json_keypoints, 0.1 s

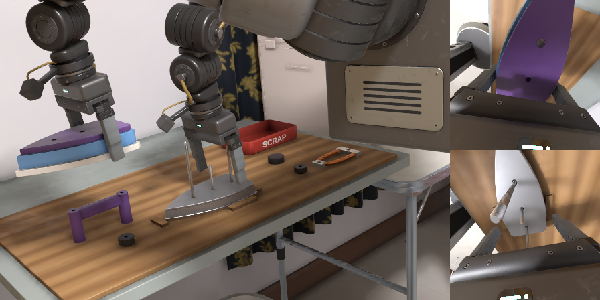R 476 -2 847, -3 -13 -99, 98 -19 0, 110. L 528 234 966, -3 -13 -99, 98 -19 0, 103. Base. Camera -222 796 1237, 62 -72 -31, -78 -62 -10
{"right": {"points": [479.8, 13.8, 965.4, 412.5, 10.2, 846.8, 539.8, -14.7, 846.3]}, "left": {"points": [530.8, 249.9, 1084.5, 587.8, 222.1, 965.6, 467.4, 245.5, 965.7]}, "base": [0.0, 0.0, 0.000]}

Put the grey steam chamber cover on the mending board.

{"right": {"points": [479.7, 13.8, 939.7, 412.8, 10.5, 820.9, 540.1, -14.3, 820.6]}, "left": {"points": [530.8, 249.8, 1085.0, 583.1, 223.0, 966.1, 472.1, 244.6, 966.2]}, "base": [-0.1, 0.0, 0.000]}
